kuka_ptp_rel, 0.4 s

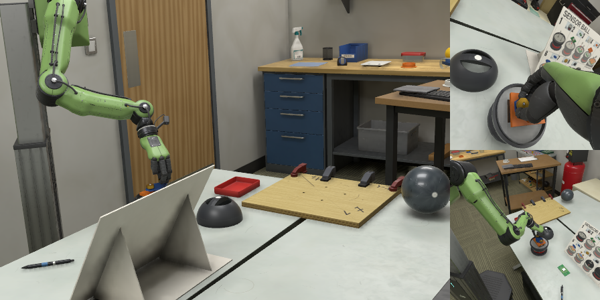R joints -21 37 96 -70 91, 309 -465 884, 0 4 -100, 24 -97 -4, 18, tips 16 28 124, 23 61 124, 6 62 124, -10 41 59. Torso joints 904. Base. Camera 132 -2298 1446, 20 95 -25, 97 -22 -5

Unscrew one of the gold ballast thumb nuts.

PTP_REL {A1 -9.52, A2 6.24, A3 -0.70, A4 30.44, A5 -30.81}
GRIP(3.0)
SET_thumb({thumb_x -1.0, thumb_y 0.6, thumb_z -0.6})
SET_ring({ring_x 0.0, ring_y 0.5, ring_z -2.0})
